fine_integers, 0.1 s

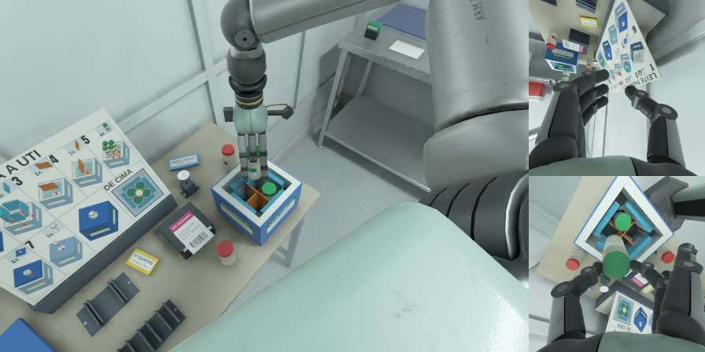R 503 -243 273, -6 2 -100, -89 45 7, 36, tips 0 -29 145, 23 89 140, 0 26 146, -23 78 145. L 460 443 412, 44 -56 -70, 79 62 0, 24, tips 0 21 145, 23 -20 147, 0 -20 147, -23 -20 147. Base. Camera 115 -37 787, 48 -30 -82, -53 -85 0
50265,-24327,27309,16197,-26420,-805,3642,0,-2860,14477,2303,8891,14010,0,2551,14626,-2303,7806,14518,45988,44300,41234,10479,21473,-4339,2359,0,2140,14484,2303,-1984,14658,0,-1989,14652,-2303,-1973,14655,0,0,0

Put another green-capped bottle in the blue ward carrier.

50689,-25056,27360,16004,-26563,-707,2184,0,-1705,14184,2303,8957,14010,0,875,14135,-2303,7856,14517,46002,44309,41207,10475,21477,-4341,2344,0,2154,14480,2303,-1970,14651,0,-1967,14646,-2303,-1984,14650,1,0,-4
